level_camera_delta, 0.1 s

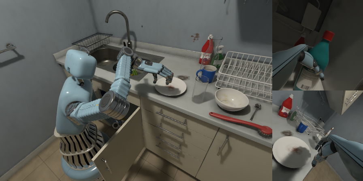R 100 474 649, 13 99 -2, 97 -13 -19, 53, tips 16 55 128, 25 124 128, 6 124 127, -11 125 122, -28 127 106. L -65 1176 885, 73 44 -52, -61 10 -78, 68, tips 16 -43 128, 24 -126 128, 6 -128 128, -12 -129 123, -27 -129 107. Camera 1450, -5 63 77, 100 8 0

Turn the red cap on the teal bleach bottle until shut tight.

R500500500500500500501t500499500i500500500m500500501r500500500l500500500 L500504500500500500485t501486501i500513499m500507498r500504500l501502501
